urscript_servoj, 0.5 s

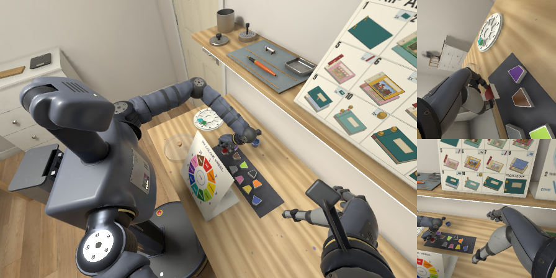R joints 86 55 -35 91 -84 93 -138, 527 -258 526, -8 57 -82, 99 15 0, 96, tips 15 -12 123, 21 106 124, 4 106 125, -13 107 122, -28 104 102. L joints 86 27 -116 80 99 -103 158, 459 224 69, -33 -13 -94, 37 -93 0, 16, tips 15 -25 124, 16 -69 125, 6 -44 69, -10 -40 61, -21 -39 56. Torso joints 711. Camera 331 -354 915, 5 63 -78, 98 -20 -10
servoj([1.5035, 0.9513, -0.6105, 1.5919, -1.4609, 1.6265, -2.4039]) # right
rq_move(0) # right
set_thumb([0.015, -0.012, 0.123]) # right
set_index([0.021, 0.106, 0.124]) # right
set_middle([0.004, 0.106, 0.125]) # right
set_ring([-0.013, 0.107, 0.122]) # right
set_little([-0.028, 0.104, 0.102]) # right
servoj([1.5067, 0.4679, -2.0306, 1.4028, 1.7258, -1.7947, 2.7525]) # left
rq_move(213) # left
set_thumb([0.015, -0.025, 0.124]) # left
set_index([0.016, -0.069, 0.125]) # left
set_middle([0.006, -0.044, 0.069]) # left
set_ring([-0.010, -0.040, 0.061]) # left
set_little([-0.021, -0.039, 0.056]) # left
set_torso([0.711])

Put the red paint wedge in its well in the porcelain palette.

servoj([1.4931, 0.9573, -0.6086, 1.6007, -1.4596, 1.6197, -2.4045]) # right
servoj([1.5445, 0.7139, -2.0844, 1.3984, 1.5500, -1.7642, 2.4491]) # left
rq_move(252) # left
set_thumb([0.016, -0.037, 0.122]) # left
set_index([0.017, -0.057, 0.123]) # left
set_middle([0.007, -0.044, 0.064]) # left
set_ring([-0.010, -0.041, 0.058]) # left
set_little([-0.021, -0.041, 0.052]) # left
set_torso([0.714])
